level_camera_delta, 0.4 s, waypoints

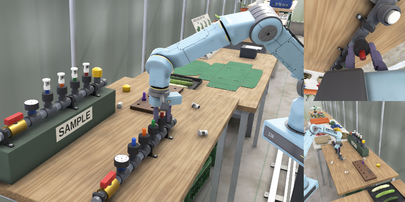R 43 485 1040, 0 100 0, 93 0 38, 31. Base. Camera 571, 2 37 93, 100 -5 0

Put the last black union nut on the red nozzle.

R501501514500608500493 B500500500
